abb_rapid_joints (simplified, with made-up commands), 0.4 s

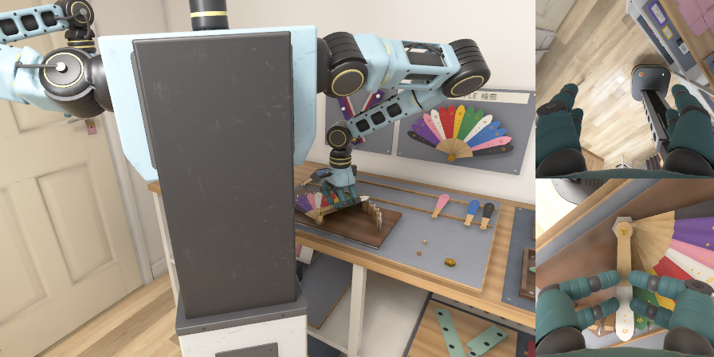R joints 33 89 -79 133 54 -60 41, 262 -318 841, 0 -1 -100, 97 24 0, 7, tips 19 -12 109, 19 11 108, -19 13 108, -19 -14 109. L joints 147 76 -125 123 -69 101 -45, 362 306 1165, 0 0 -100, 0 -100 0, 112, tips 19 66 131, 19 -66 131, -19 -66 131, -19 66 131. Torso joints 769. Base. Camera -574 8 1322, 91 -13 -40, -16 -99 -5
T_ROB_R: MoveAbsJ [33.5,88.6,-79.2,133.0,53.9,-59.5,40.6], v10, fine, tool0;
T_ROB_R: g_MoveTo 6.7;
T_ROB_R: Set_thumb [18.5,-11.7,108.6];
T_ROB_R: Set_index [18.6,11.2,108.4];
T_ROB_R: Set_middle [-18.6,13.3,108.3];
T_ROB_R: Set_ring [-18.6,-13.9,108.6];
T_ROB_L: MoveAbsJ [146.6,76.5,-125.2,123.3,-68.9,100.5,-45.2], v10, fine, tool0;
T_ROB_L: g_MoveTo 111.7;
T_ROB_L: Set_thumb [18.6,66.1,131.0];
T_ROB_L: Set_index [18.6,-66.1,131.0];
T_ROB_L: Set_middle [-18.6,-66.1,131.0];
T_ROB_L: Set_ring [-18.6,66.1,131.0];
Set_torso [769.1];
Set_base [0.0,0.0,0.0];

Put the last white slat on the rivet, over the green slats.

T_ROB_R: MoveAbsJ [32.4,86.9,-80.0,131.0,51.9,-58.4,41.2], v40, fine, tool0;
T_ROB_R: g_MoveTo 11.5;
T_ROB_R: Set_thumb [18.5,-14.8,109.0];
T_ROB_R: Set_index [18.6,15.1,108.5];
T_ROB_R: Set_middle [-18.6,17.3,108.3];
T_ROB_R: Set_ring [-18.6,-17.0,109.0];
Set_base [0.0,0.1,0.0];
